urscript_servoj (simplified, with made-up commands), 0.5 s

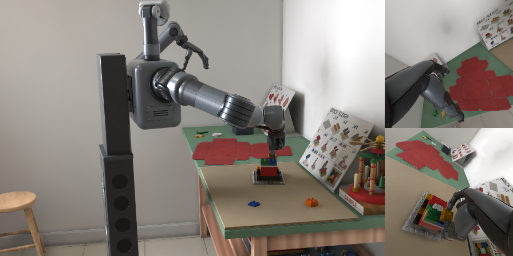R joints 41 71 -60 123 66 -40 6, 508 -122 121, 2 3 -100, 55 84 4, 14, tips 17 24 108, 26 66 109, 6 44 68, -13 41 60. L joints -28 73 70 126 93 -97 15, 363 486 447, 0 0 -100, -100 0 0, 96, tips 17 13 122, 29 -106 123, 6 -107 125, -18 -107 121. Torso joints 680. Base. Camera -284 -1769 629, 26 94 -21, 96 -27 -3
right: servoj([0.7103, 1.2442, -1.0543, 2.1546, 1.1480, -0.6938, 0.0960])
right: rq_move(217)
right: set_thumb([0.017, 0.024, 0.108])
right: set_index([0.026, 0.066, 0.109])
right: set_middle([0.006, 0.044, 0.068])
right: set_ring([-0.013, 0.041, 0.060])
left: servoj([-0.4905, 1.2700, 1.2227, 2.1951, 1.6232, -1.6858, 0.2653])
left: rq_move(0)
left: set_thumb([0.017, 0.013, 0.122])
left: set_index([0.029, -0.106, 0.123])
left: set_middle([0.006, -0.107, 0.125])
left: set_ring([-0.018, -0.107, 0.121])
set_torso([0.680])
set_base([0.000, 0.000, 0.0000])

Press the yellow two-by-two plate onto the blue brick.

right: servoj([0.7749, 1.2246, -1.0785, 2.0766, 1.3763, -0.7248, -0.0392])
right: rq_move(223)
right: set_thumb([0.017, 0.024, 0.107])
right: set_index([0.026, 0.063, 0.108])
right: set_middle([0.006, 0.044, 0.069])
left: servoj([-0.4919, 1.2656, 1.2223, 2.1987, 1.6214, -1.6847, 0.2643])
set_torso([0.682])
set_base([0.000, 0.000, 0.0005])
